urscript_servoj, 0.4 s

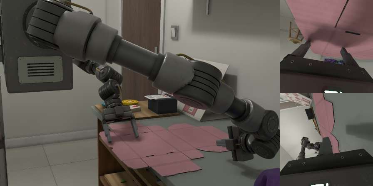R joints 68 30 -105 38 -25 75 125, 619 -230 860, -6 94 -34, 3 -34 -94, 0. L joints 56 37 -94 119 -36 -22 56, 364 37 822, 4 -66 -75, 100 -1 5, 100. Torso joints 764. Camera -58 -1097 1264, 39 90 -22, 92 -39 2
servoj([1.1831, 0.5239, -1.8315, 0.6635, -0.4327, 1.3027, 2.1870]) # right
rq_move(255) # right
servoj([0.9738, 0.6398, -1.6326, 2.0796, -0.6292, -0.3854, 0.9795]) # left
rq_move(23) # left
set_torso([0.764])

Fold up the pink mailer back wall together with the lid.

servoj([1.1253, 0.4293, -1.8310, 0.4767, -0.2750, 1.4587, 2.3089]) # right
rq_move(254) # right
servoj([0.7725, 0.6894, -1.6214, 2.1526, -0.3113, -0.6554, 0.4725]) # left
